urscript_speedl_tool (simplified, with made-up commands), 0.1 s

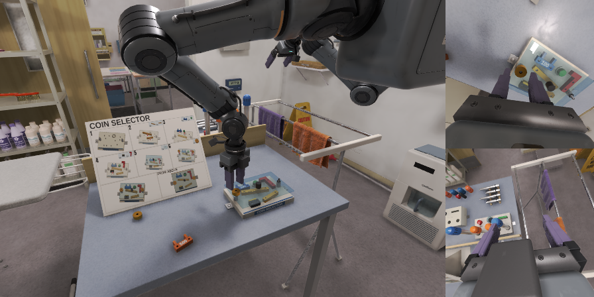R 260 128 1164, -28 72 64, 92 0 39, 94. L 33 451 643, 0 100 1, 72 0 69, 39. Base. Camera 547, -1 45 90, 100 2 0

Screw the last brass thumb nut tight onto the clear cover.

right: speedl(in_tool([0.000, 0.000, 0.000, 0.00, 0.00, 0.00]), a=5)
right: rq_move(0)
left: speedl(in_tool([0.096, -0.096, -0.029, -0.01, 0.01, -1.14]), a=5)
left: rq_move(148)
set_base([0.000, 0.000, 0.00])
